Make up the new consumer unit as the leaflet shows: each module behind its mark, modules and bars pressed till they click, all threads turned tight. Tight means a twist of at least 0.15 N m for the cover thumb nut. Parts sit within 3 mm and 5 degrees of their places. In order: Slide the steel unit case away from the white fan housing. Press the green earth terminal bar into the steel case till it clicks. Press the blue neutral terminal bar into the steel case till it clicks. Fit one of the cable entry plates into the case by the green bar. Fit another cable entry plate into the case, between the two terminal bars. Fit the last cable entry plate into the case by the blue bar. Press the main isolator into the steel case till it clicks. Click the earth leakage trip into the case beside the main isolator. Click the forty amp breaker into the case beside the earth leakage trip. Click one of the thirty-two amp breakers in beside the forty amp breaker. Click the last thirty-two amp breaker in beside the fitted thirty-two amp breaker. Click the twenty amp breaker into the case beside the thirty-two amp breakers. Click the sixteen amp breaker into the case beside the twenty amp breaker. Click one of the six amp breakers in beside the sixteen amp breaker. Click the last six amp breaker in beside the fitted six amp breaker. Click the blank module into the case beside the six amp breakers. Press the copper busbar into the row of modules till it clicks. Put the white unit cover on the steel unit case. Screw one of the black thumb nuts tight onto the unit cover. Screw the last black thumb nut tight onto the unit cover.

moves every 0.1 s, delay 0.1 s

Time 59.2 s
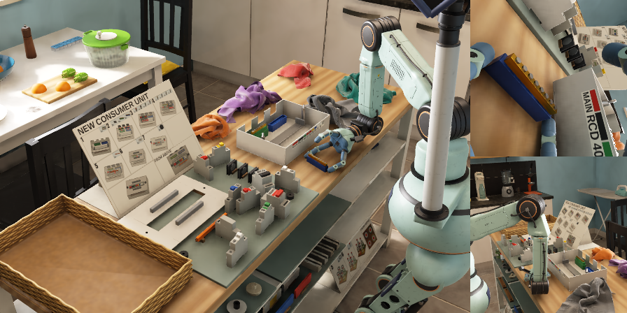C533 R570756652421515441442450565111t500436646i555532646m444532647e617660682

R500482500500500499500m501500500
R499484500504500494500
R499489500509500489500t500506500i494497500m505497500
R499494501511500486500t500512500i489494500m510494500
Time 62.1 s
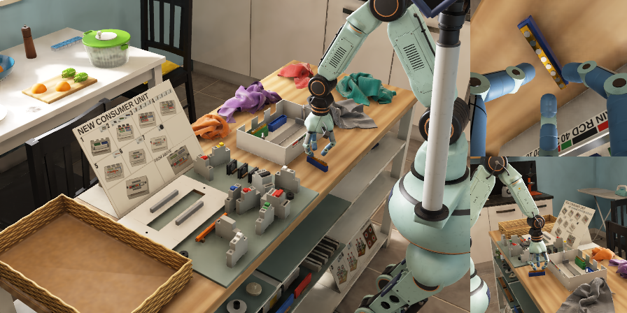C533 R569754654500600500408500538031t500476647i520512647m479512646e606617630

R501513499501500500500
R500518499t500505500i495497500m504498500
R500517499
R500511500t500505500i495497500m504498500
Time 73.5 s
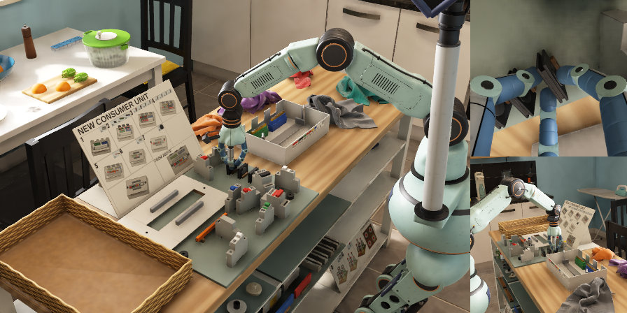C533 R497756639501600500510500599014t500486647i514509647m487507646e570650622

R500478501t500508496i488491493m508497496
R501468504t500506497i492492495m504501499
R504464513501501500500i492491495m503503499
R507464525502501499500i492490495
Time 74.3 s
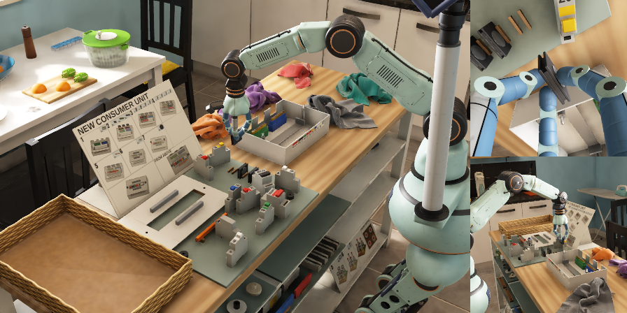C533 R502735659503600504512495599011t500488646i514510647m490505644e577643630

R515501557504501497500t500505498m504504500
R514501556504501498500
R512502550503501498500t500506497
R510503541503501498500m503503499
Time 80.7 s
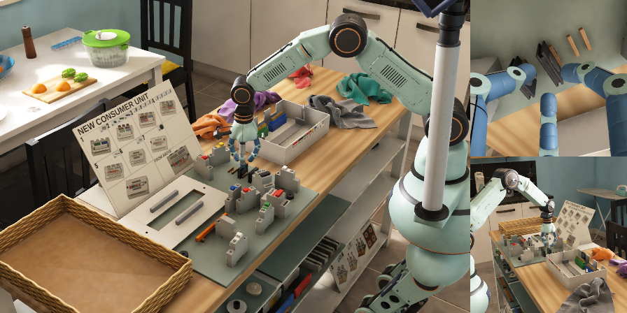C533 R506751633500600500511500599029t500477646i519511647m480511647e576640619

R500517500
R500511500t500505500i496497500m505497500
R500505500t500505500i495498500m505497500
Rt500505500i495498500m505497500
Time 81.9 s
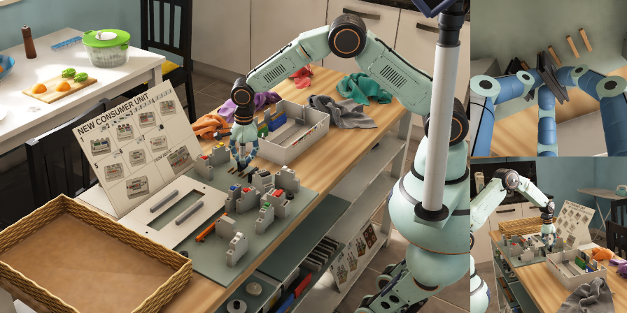C533 R506748634500600501511499599011t500487645i514509646m490503645e577639619

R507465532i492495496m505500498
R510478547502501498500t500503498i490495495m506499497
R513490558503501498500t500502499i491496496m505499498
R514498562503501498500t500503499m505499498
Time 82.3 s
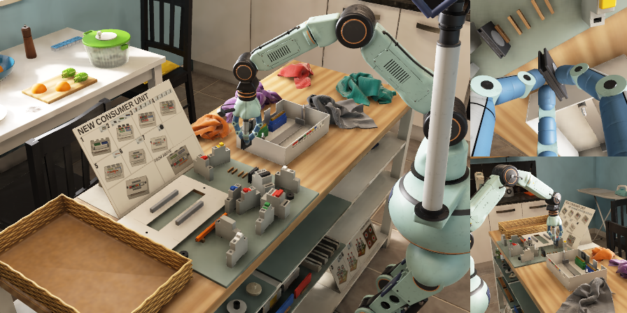C533 R511735654502600503511497599010t500488645i515508647m490503645e583634626

R514499563503501498500t500502499m505500498
R513500563503501498500t500503498i490495495m506500497
R514501562503501498500t500502499
R513500561503501498500t500503499i490494495
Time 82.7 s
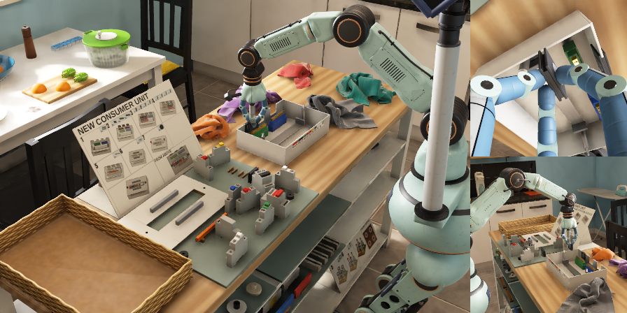C533 R517735681505600507513493599010t500488644i515508647m490503644e584639638

R513501561503501498500t500504498i489493494m507499497
R512502555503501498500t500503499i490494495m506500498
R511503547503500498500t500502499i491495495m505501498
R507505531503500499500i491495496m504501499
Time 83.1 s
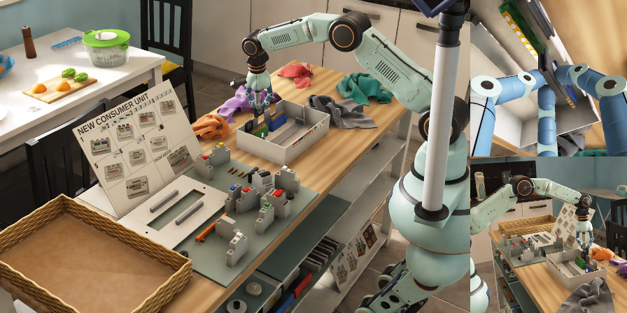C533 R523736706508599510514489598010t500488645i515507647m490503644e584648649

R504506516
R501503506
hold
hold
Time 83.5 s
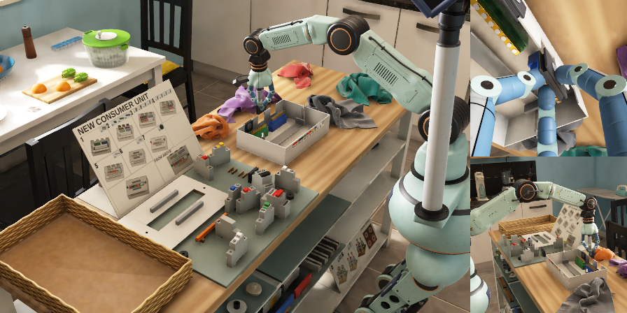C533 R524737710508599511514487598010t500488645i515507647m490503645e584651651

R499501497505497499500
R499502495508494497500
R499502496506495498500i491495495m506501498
R500503498m505502498
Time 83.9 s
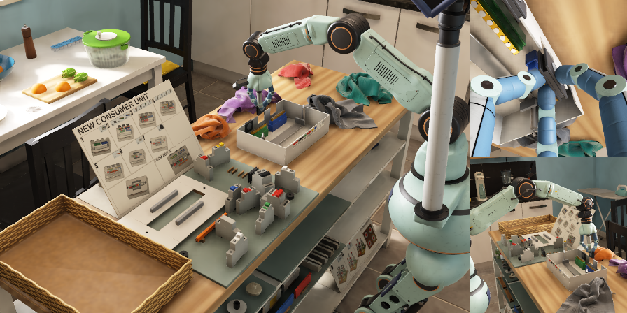C533 R524738709510598520508480598010t500488645i515507647m490503645e583648648

R501504501
R500504500
R499503499
R498503498
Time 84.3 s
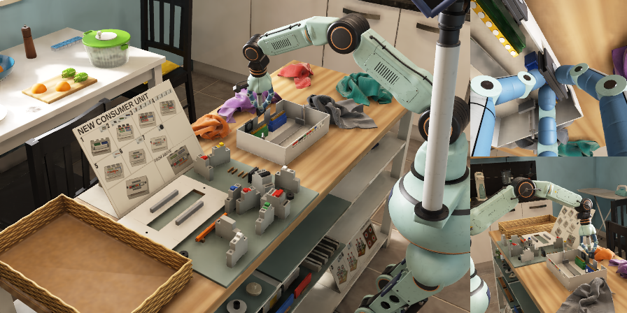C533 R524740709510598520507479598010t500488645i515507647m490504644e583648648

R499503499
R500504500
R501505502496500503500
R502506504493500505500
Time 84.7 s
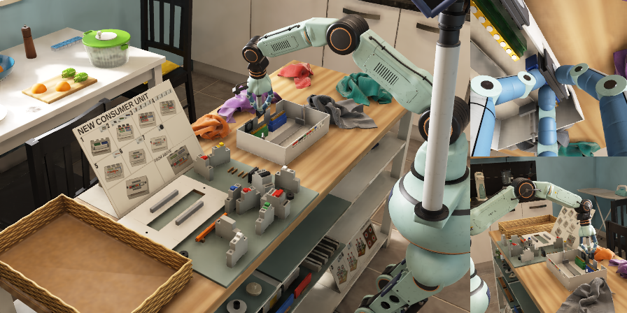C533 R524741709508598518508482598010t500488645i515508647m490504644e583649649

R503508504493500506500
R502510502494500505500i491494495m505502499
R501510501
R501511501
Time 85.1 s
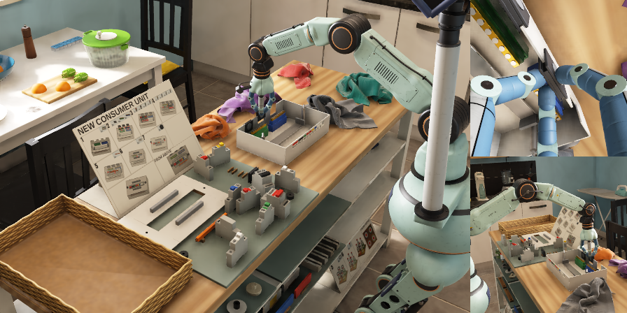C533 R524745710502600510509490599010t500488645i515508646m490504644e585650652

R500510500
R500507500
R500504500
R500502500
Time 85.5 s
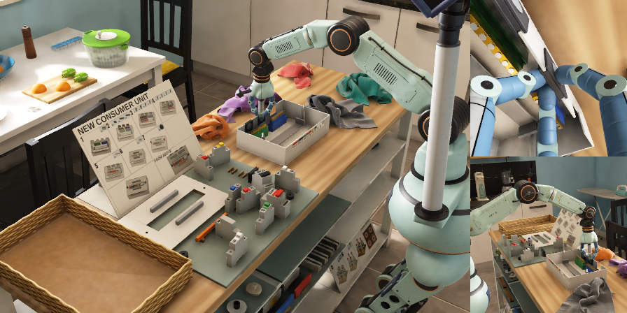C533 R524748710502600510509490599010t500488645i515507646m490504645e584652653

hold
Rt500503499i490493495m507501498
R500502500499500500500t500504498i488493494m508500497
Ri488492493
hold
R500500500
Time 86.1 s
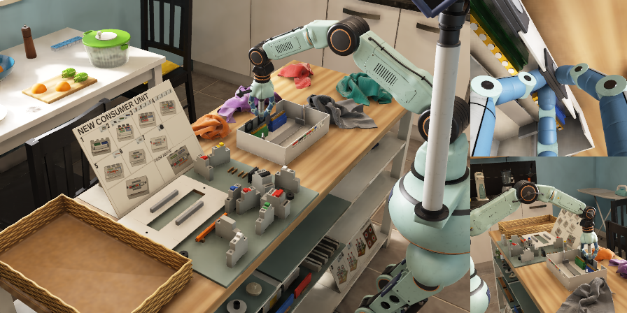C533 R524749710502600509509491599009t500489644i515507646m490503644e584652653

hold
Rm508501497
hold
Ri490494495m506500498
Rt500501499i496497498m503500499
Rt500499500i501500500m499500500
Rt500497500i502501500m497502500
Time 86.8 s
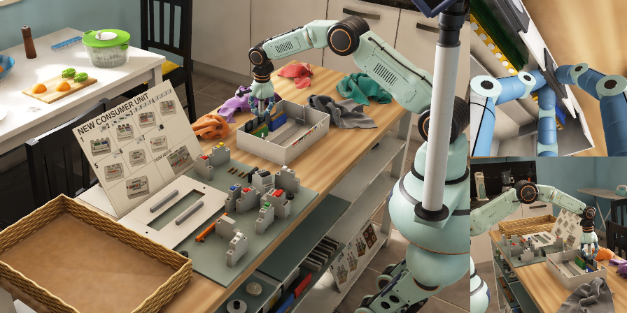C533 R524748710502600509509491599011t500488644i516508647m490503644e584652653

Rt500495500i504502500m496503500
Rt500490501i506504500m491507501
Rt500491502i504503500m492507502
Ri502502500
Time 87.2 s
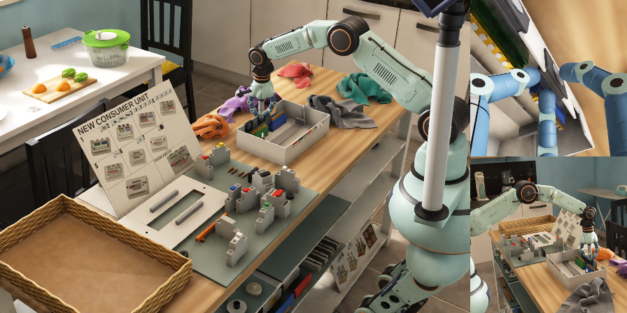C533 R524749710502600509509491599027t500479645i521511647m482509645e584652653

Ri500501500m497503501
R500497500
R500492500
R499482498500499500500
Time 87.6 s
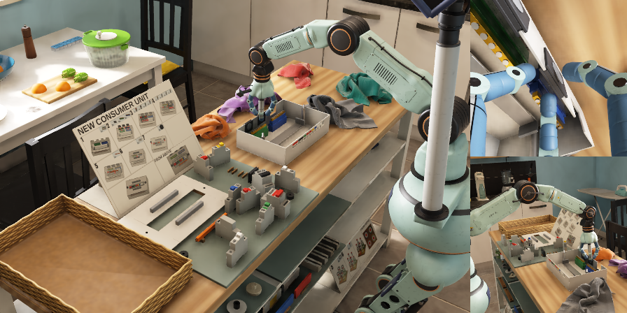C533 R524747710502600509509491599031t500477646i521512647m480511646e585651653

R499473493499498500500i499500500
R498476477497492500500t500503499i495497498m504498499
R495485458495484500500t500501500i499500500m501500500
R493492446493480500500
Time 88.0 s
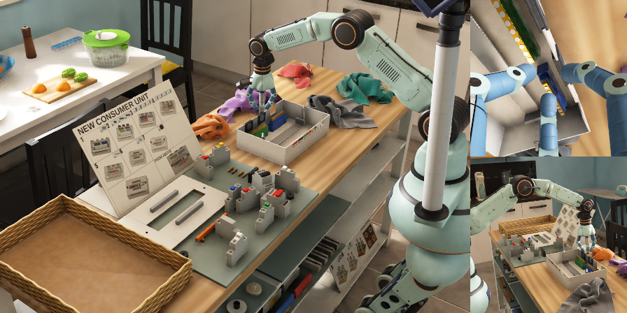C533 R523738699500600505495495600027t500478646i518511646m481511646e587643647

R492497444493479501500t500499501m499501501
R492500443492479501500
R493500442492479502500
R493500443493478503500
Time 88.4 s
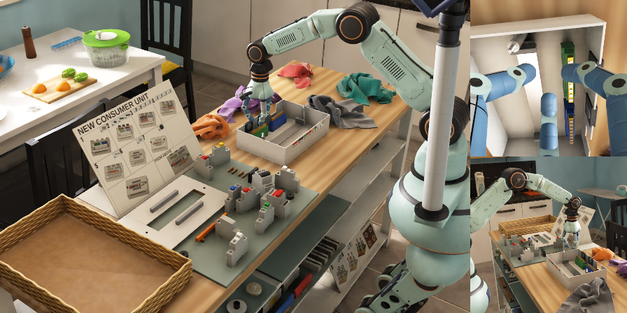C533 R519737674498600495464505593029t500477647i520512647m480512647e587636638

R493500442493478503500
R492500442492479504500
R492501443492479504500
R493504445493479505500
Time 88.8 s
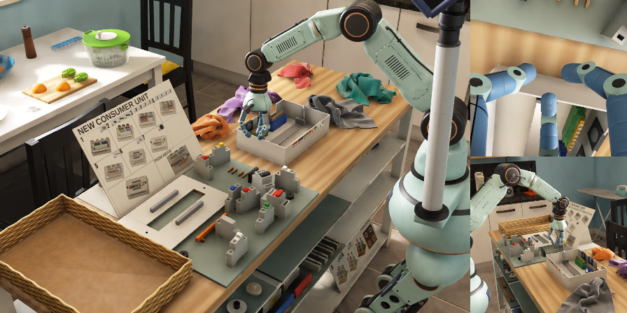C533 R516737648496599484435510576030t500477647i520512647m480512647e587631629

R493508448494481505500
R494515458495485504500
R496522472496490503500
R498521485497495502500
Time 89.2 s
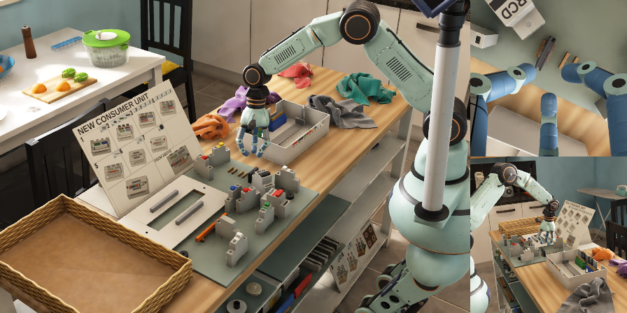C533 R513743630495597476419510558030t500477647i520512647m480512647e584632624

R500515496
R500508500
R500503500
hold
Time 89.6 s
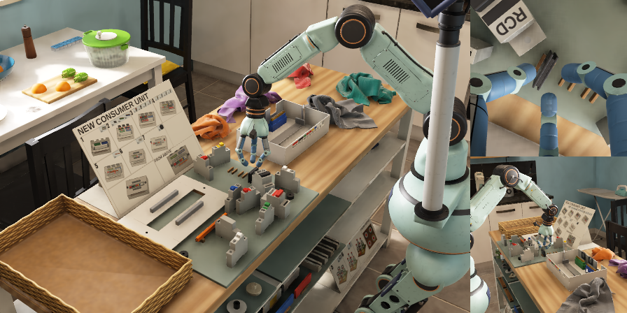C533 R513748628495597475418510557030t500477647i520512647m480512647e582634624

hold
R500503501
R500507500
R500514500
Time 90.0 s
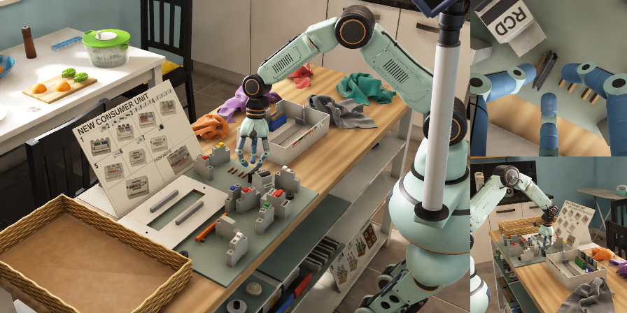C533 R513749628495597475418510557030t500477647i520512647m480512647e582635625

R500518500t500506500i496497500m505497500
R500517500
R500511500t500506500i496497500m505497500
R500505500t500506500i496497500m505497500
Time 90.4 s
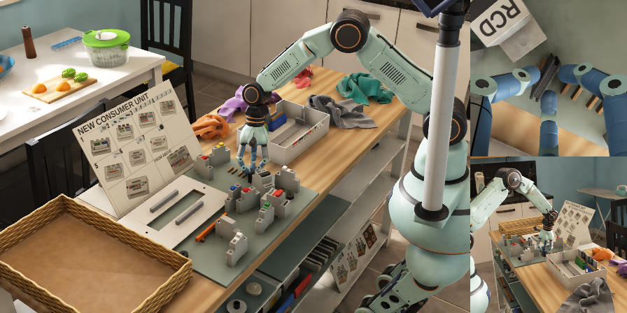C533 R513755628495597475418510557021t500482647i517509647m484509647e579638625

R500502500t500503500i496498500m502498500
Rt500500499i495497499m500499499
Ri495497499
Ri497498499
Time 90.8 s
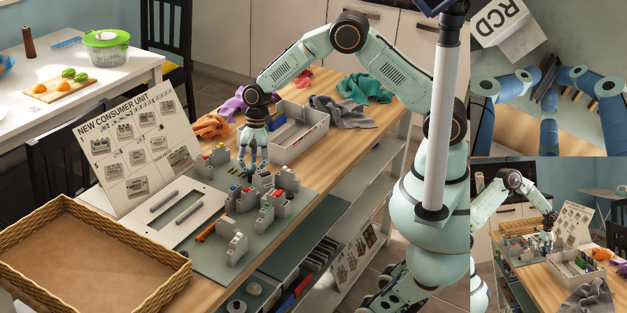C533 R513756628495597475418510557016t500483647i512508647m486509647e579638625

Rt500506498i497498498m505497498
R500499500t500510497i493496496m510494496
R500494500t500511496i492494495m511494495
R500487500m507494496
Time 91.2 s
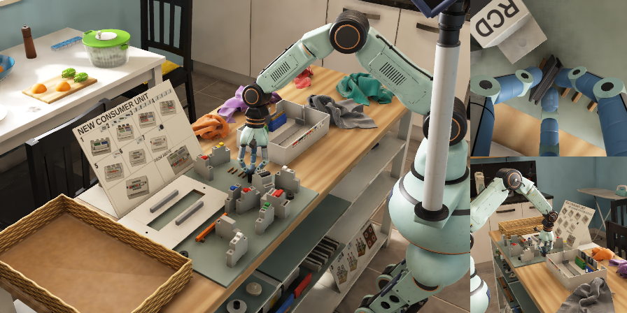C533 R513755628495597475418510557011t500485647i510508646m491508645e579638625

R501476501i493492496m503494498
R501465504
R503460514501499500500t500509496i494492496
R505460526502500500500
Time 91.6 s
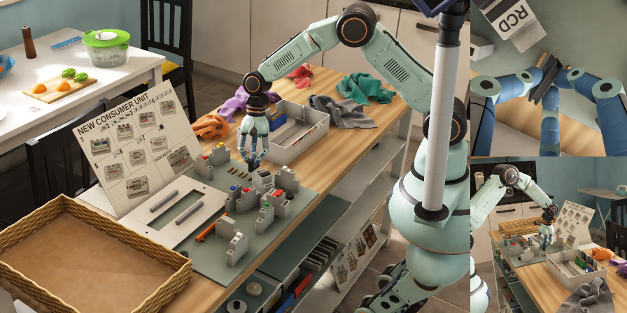C533 R514741631494597476418510557010t500485647i510508646m491508645e585631625

R508470540i494491495m504493497
R511482552502500499500t500510495i493490494
R512493559503500499500
R512499560503501499500t500511495i494491495m503493497
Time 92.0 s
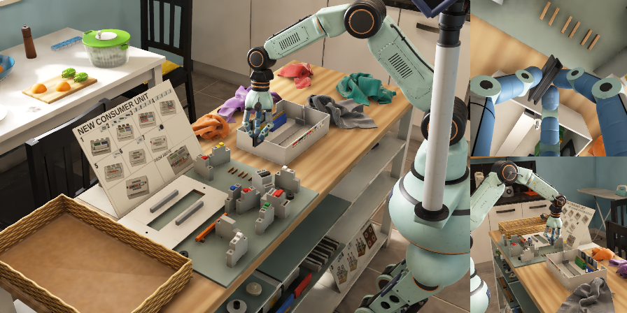C533 R518732653495598479419508558010t500484647i510507646m491507645e590630632

R513500560503501499500
R513500561503500500500
R513501562504500500500
R513501562504501500500
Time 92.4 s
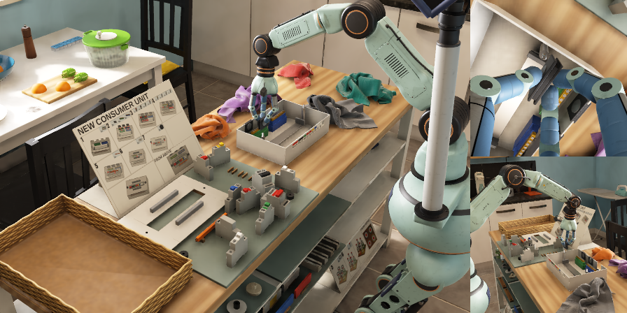C533 R525732680495598483419506558010t500484647i510507646m491507645e591635643

R513500562503501500500i495490495m502493498
R513500562503501499500
R513501561504501499500
R512502559504501500500
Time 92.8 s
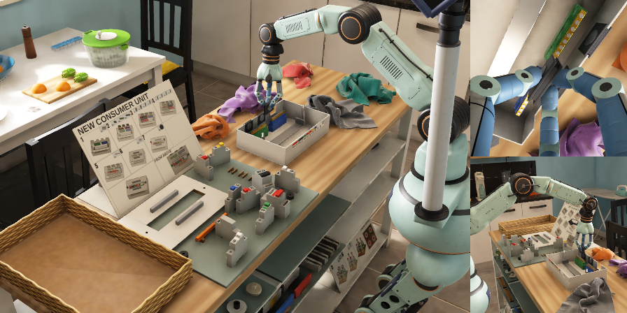C533 R531732707496599487420504560010t500484647i510507646m491507645e592646656

R511505553503500500500
R510509544503500500500
R506512527
R502511512
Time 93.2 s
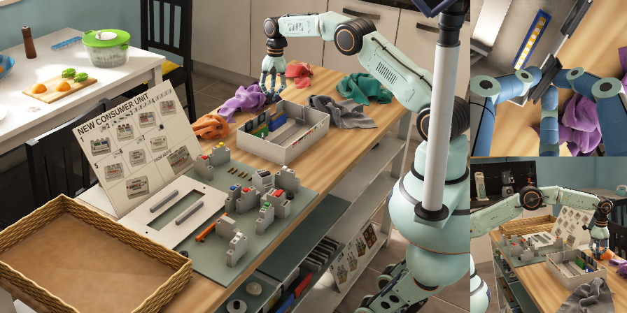C533 R535736726496599490420503560010t500484647i510507646m491506645e592659666

R500506503t500512494i496490496m501493498
hold
hold
R498502500499497497500
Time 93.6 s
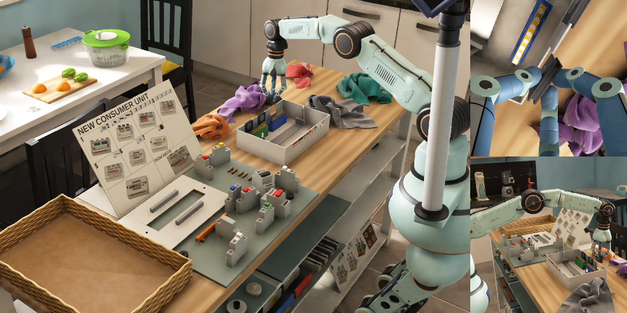C533 R535737727496599490420502560010t500484647i510507646m491506645e592660667

R497505500498494494500
R498507500499495496500
R499505500
R501503499500500500500
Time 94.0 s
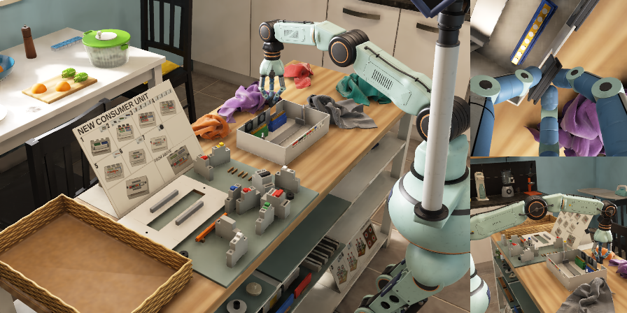C533 R535739727501599489417507555010t500484647i510507646m491506645e590668668

R500503499
R499503499
R498504498
R499503499
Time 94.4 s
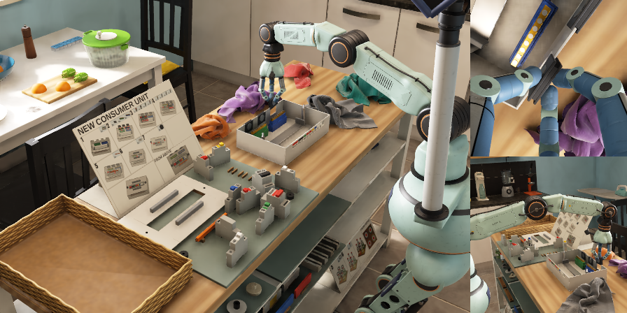C533 R534741727501599489417508555010t500484647i510507646m491506645e589668668

R500503500499500500500
R501505502496500503500
R502507503493500506500
R503510503492500506500
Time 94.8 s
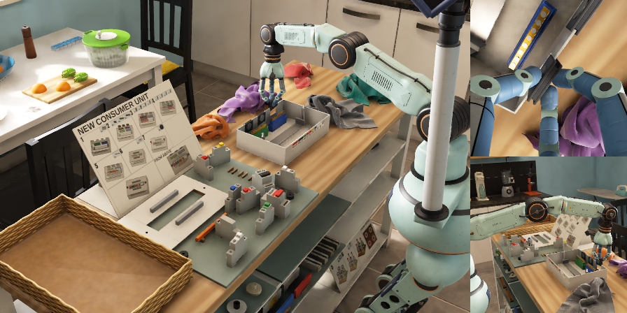C533 R535742727499599485417507555010t500484647i510507646m490506645e590670669

R502511503494500504500
R501512501497500502500
R501511500499500501500
R500509500
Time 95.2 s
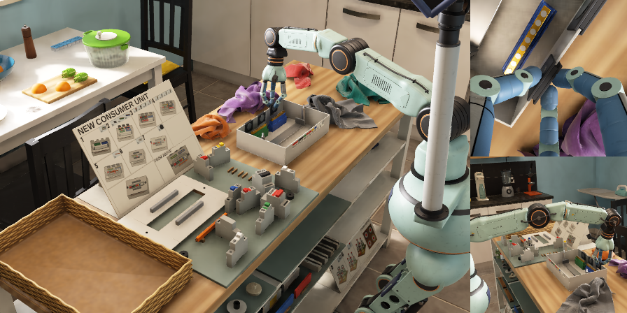C533 R535748728493597478416507554010t500484647i510506646m490506645e592677673

R500507501
R500504500
R500502500
hold
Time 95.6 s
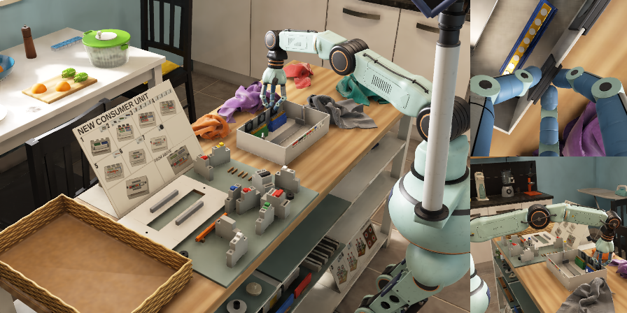C533 R535749728493597478416507554010t500484647i510506646m490506645e592678673

R500502500
hold
hold
R500500500
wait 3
Rt500508497i497495498m500496499
Rt500501500i500499500m500499500
Rt500498500i502501500m498501500
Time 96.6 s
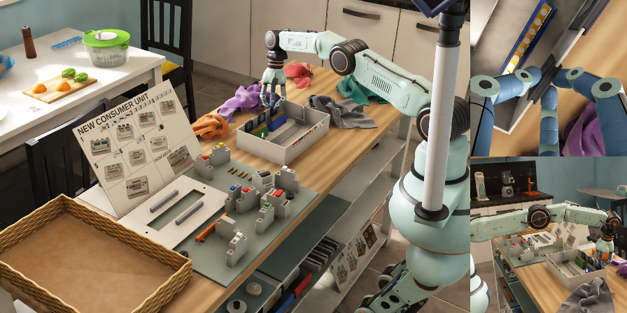C533 R535749728493597478416507554011t500483648i510507646m490507646e592678673

Rt500496500i504502500m496502500
Rt500493499i508504500m491504500
Rt500493499i510505501m490505501
Rt500497499i507503501
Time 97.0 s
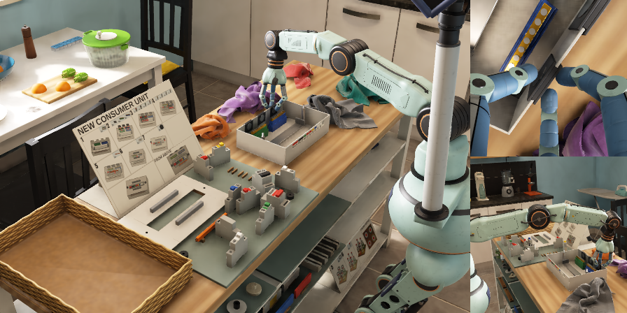C533 R535749728493597478416507554026t500476647i517511646m483510646e592678673

hold
R500498500
R500494500
R500487498
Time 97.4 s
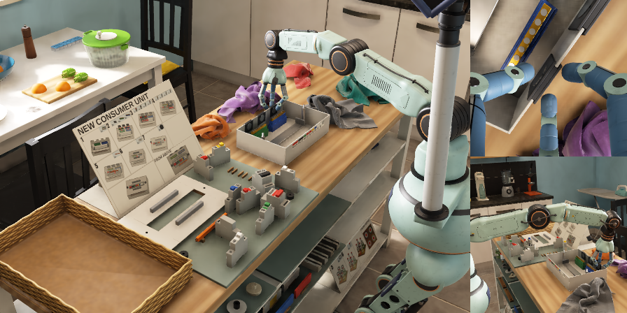C533 R535749728493597478416507554032t500475646i520512647m479512646e592677673

R500475493
R499471483501502499500t500491500i509505500m491505500
R499481467502504498500t500487500i513507500m488507500
R499492454503504498500
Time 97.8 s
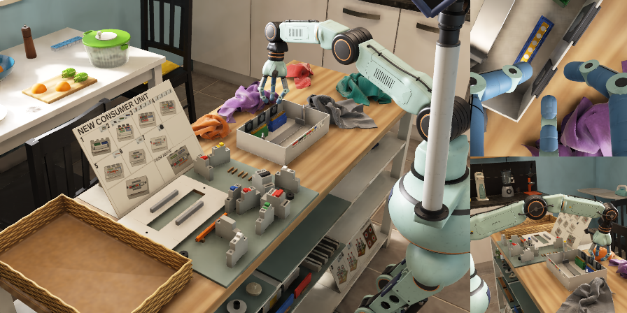C533 R535739720494598479418507557047t500468647i527516647m473516647e592660667

R499496446504505497500t500494500
R499498440504506497500m498501500
R499500437504506497500
R499500436504506497500
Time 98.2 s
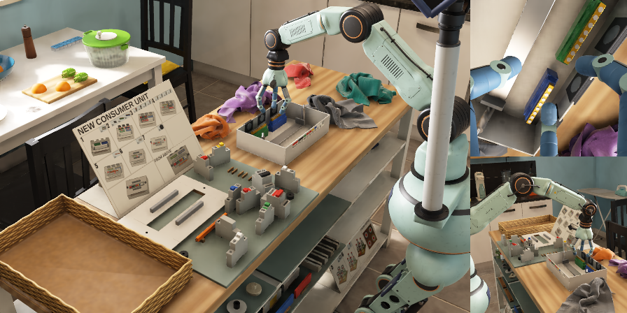C533 R534738694496599487424506564060t500462647i533519647m468519647e594638650

R499500437503506497500
R499499437503506497500
R499500437504506497500
R499500438504506497500
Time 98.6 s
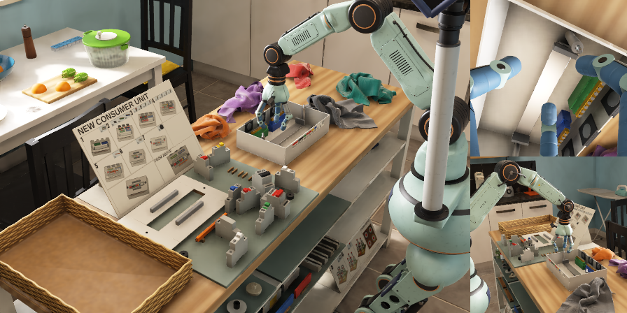C533 R533738666499600493430504572060t500462647i533519647m468519647e595626634

R498500438504506497500
R498500437504506498500
R499500437504506498500
R499499438504506498500
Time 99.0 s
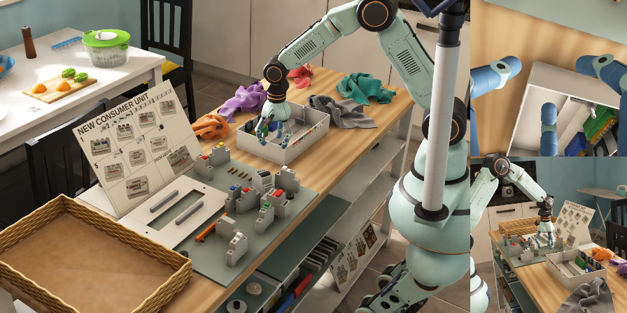C533 R532738639502600501437501578060t500462647i533519647m468519647e596621620

R498499438503506498500
R498500437503507499500
R498501438504507499500
R498501438504506498500
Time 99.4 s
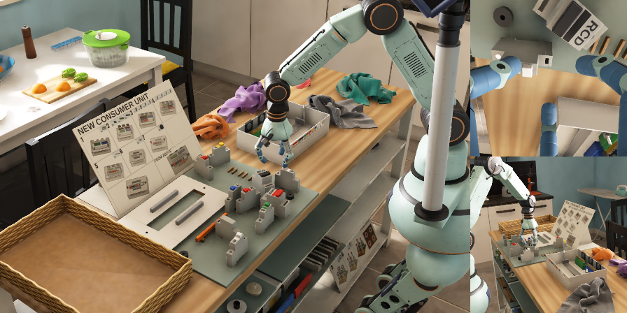C533 R531738614504600506445497583060t500462647i533519647m468519647e595619611

R499501444504505498500
R499502451503505499500
R499504466502504500500
R500505482
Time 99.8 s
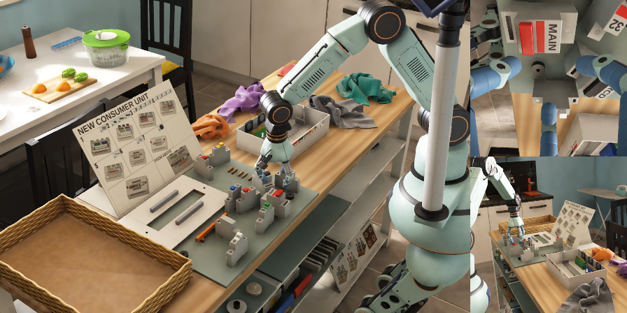C533 R531739590507599513451492587060t500462647i533519647m468519647e592622597

R500504492
hold
hold
R500503500
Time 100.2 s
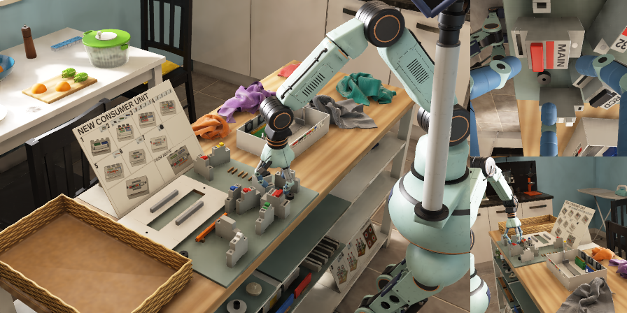C533 R531740588507599512452493587060t500462647i533519647m468519647e591622596

R500507500
R500514500
R500519500t500506500i494497500m505497500
R500516500t500512500i489494500m510494500
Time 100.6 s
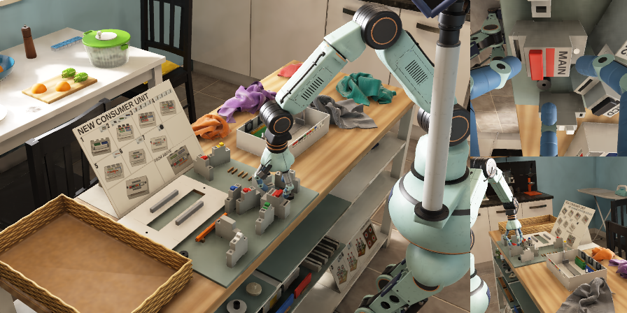C533 R531746588507599512452493587057t500463647i532518647m468519647e588625595

R500511499t500512500i489494500m510494500
Rt500501500i499499500m504497500
R500503500t500503498i496494497m501499498
Rt500506497i491491495m504497497
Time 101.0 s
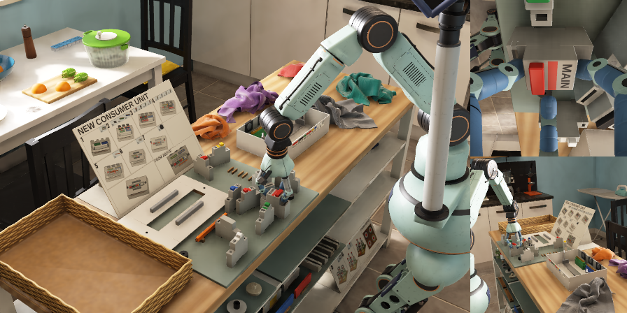C533 R531748588507599512452493587045t500468647i528518647m477513646e587626595

Rt500509497i489490495m507496496
Rm506497498
R500496501i491490496
R500489501i491489496m501500500
